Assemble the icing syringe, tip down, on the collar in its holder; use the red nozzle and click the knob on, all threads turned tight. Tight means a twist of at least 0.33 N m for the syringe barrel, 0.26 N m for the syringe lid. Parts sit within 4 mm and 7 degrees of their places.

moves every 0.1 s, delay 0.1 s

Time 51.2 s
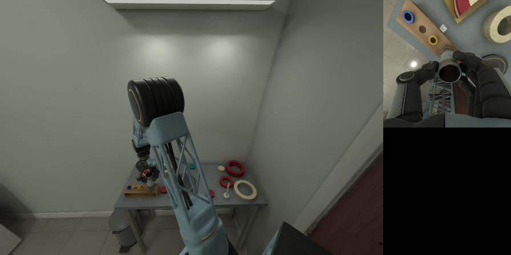C528 R428674399500600500579500561041t500472676i530521676m500536679r470519676e477523332

R499500501500548499500
R499500502500548499500
R499500502500549500500
R500499502501548500500
R500499501501543500500
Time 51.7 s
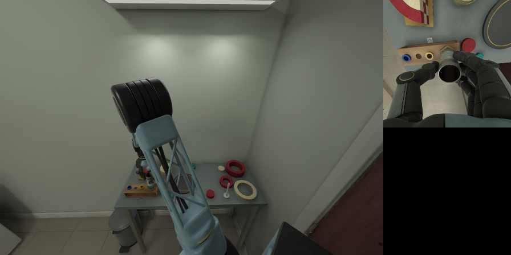C528 R428674399500600500598500478041t500472676i530521676m500536679r470519676e470524328

R500500501500537500500
R500500501500524500500
hold
hold
R501499500500510500500
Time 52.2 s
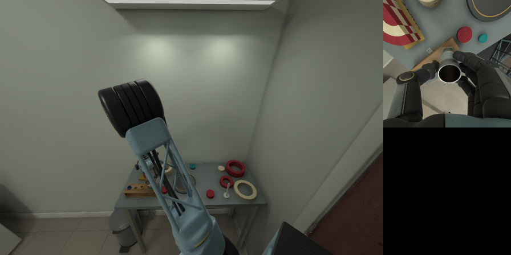C528 R428674400500600500578500438041t500472676i530521676m500536679r470519676e465525325

R501500501500519500500e497501498
R500500501500520500500
R501500501500517500500
R501499501500515500500
R500500500500515500500
